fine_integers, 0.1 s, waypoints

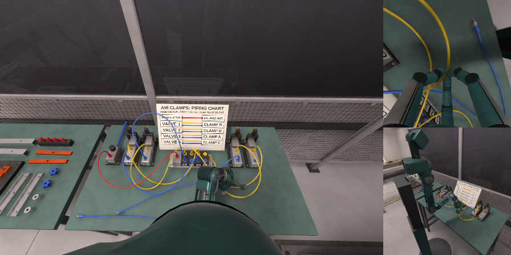R 374 -72 99, -2 -12 -99, -69 72 -7, 4, tips 0 -11 154, 9 5 154, -9 5 154. Base. Head 13 51. Camera 104 17 868, 61 14 -78, 22 -97 0
37373,-7236,9902,11435,-28520,1586,426,0,-1139,15412,870,502,15437,-853,493,15371,0,0,0,2255,8888

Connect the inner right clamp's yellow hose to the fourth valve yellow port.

32689,-9456,13507,12060,-27452,2029,0,0,408,14656,-842,-489,14381,833,-442,14327,1,0,0,2406,8889
